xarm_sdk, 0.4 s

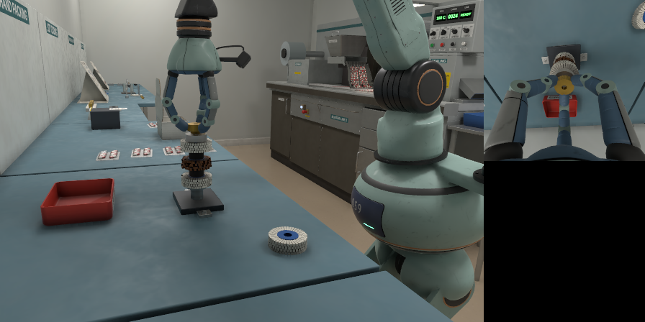R 478 109 157, 0 0 -100, 46 89 0, 25, tips 0 -20 146, 17 10 146, -18 10 146. Base. Camera 533 784 264, -20 -95 -26, -98 20 2
arm.set_servo_cartesian([478.1, 109.3, 157.1, -179.8, 0.0, 152.6])
arm.set_gripper_position(148)
arm.move_thumb(0.0, -20.0, 145.9)
arm.move_index(17.3, 10.2, 146.2)
arm.move_middle(-18.3, 10.4, 145.7)
base.move(0.0, 0.0, 0.0)

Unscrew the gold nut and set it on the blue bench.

arm.set_servo_cartesian([478.2, 109.3, 157.9, -179.8, -0.1, 204.5])
arm.set_gripper_position(61)
arm.move_thumb(0.0, -5.1, 139.0)
arm.move_index(-1.2, -3.1, 134.8)
arm.move_middle(0.6, 1.1, 135.6)
